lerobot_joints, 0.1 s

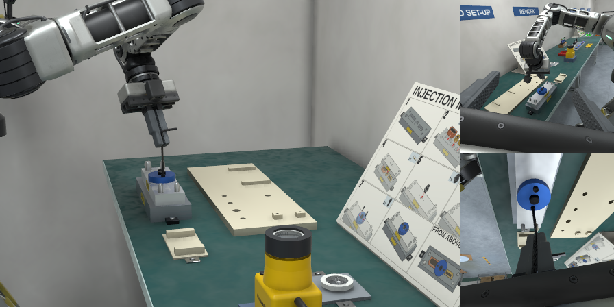R joints 109 1 -113 97 -75 99 -6, 371 -57 139, 3 -54 -84, 100 6 -1, 4. L joints -13 38 60 128 -41 90 -58, 253 289 318, 34 -94 -7, -89 -29 -35, 110. Torso joints 377. Base. Camera -229 -1406 471, 48 85 -24, 87 -49 0
{"right_j1.pos": 109.5, "right_j2.pos": 1.4, "right_j3.pos": -112.9, "right_j4.pos": 96.5, "right_j5.pos": -74.7, "right_j6.pos": 99.2, "right_j7.pos": -6.1, "right_grip.pos": 3, "left_j1.pos": -13.0, "left_j2.pos": 38.5, "left_j3.pos": 60.1, "left_j4.pos": 127.8, "left_j5.pos": -41.4, "left_j6.pos": 90.3, "left_j7.pos": -57.8, "left_grip.pos": 100, "t1.pos": 376.8, "forward.pos": 0.0, "left.pos": 0.0, "turn_left.pos": 0.0}

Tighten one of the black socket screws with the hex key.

{"right_j1.pos": 107.9, "right_j2.pos": 1.4, "right_j3.pos": -113.2, "right_j4.pos": 90.2, "right_j5.pos": -69.0, "right_j6.pos": 101.0, "right_j7.pos": 2.3, "right_grip.pos": 0, "left_j1.pos": -13.0, "left_j2.pos": 38.4, "left_j3.pos": 60.2, "left_j4.pos": 127.8, "left_j5.pos": -41.3, "left_j6.pos": 90.3, "left_j7.pos": -57.8, "left_grip.pos": 100, "t1.pos": 376.7, "forward.pos": 0.0, "left.pos": 0.0, "turn_left.pos": 0.0}
